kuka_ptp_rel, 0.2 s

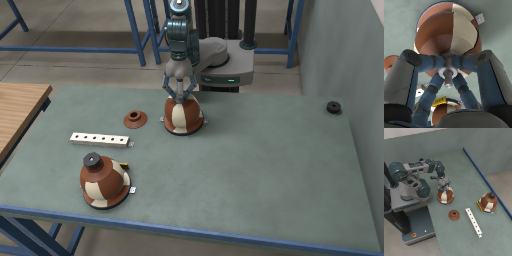R joints 35 -47 -33 147 10 59 -13, 397 -92 1005, 14 -7 -99, 96 26 12, 25, tips 0 -21 157, 22 0 157, 0 22 157, -22 0 157. Torso joints 593. Base. Camera 1253 164 1785, -65 -17 -74, -16 98 -9

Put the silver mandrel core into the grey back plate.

PTP_REL {A1 2.55, A2 -4.46, A3 1.95, A4 0.14, A5 -0.05, A6 -1.91, A7 2.13}
GRIP(9.6)
